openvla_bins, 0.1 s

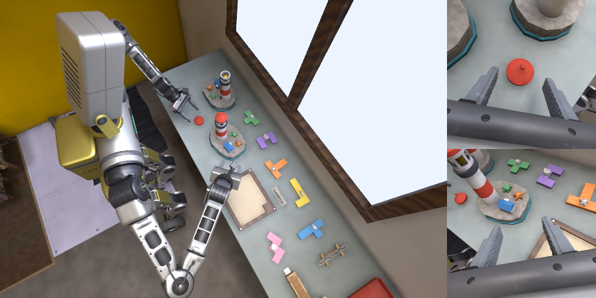R 31 70 1039, 23 -40 89, 95 29 -11, 60. L -154 -177 1283, 61 56 56, -45 82 -35, 68. Base. Camera 1175, 0 -38 -92

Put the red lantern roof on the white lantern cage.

128 128 128 128 128 128 139 134 134 134 128 128 128 157 128 128 128
